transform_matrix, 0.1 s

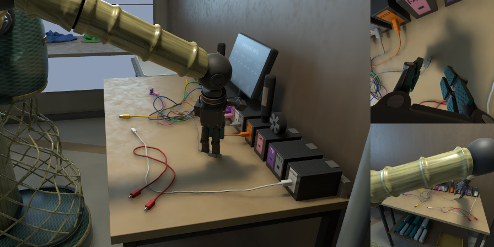R 764 -585 74, 10 27 -96, -39 -87 -29, 52. Base. Camera 563 -1402 523, 13 89 -43, 99 -14 2
matrix: 0.915 -0.388 0.105 0.764 -0.402 -0.875 0.270 -0.585 -0.013 -0.290 -0.957 0.074; gripper: 0.052
base: 0.000 0.000 0.000

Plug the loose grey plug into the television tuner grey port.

matrix: 0.854 -0.519 0.041 0.768 -0.520 -0.850 0.083 -0.565 -0.008 -0.092 -0.996 0.071; gripper: 0.054
base: 0.000 0.000 -0.001
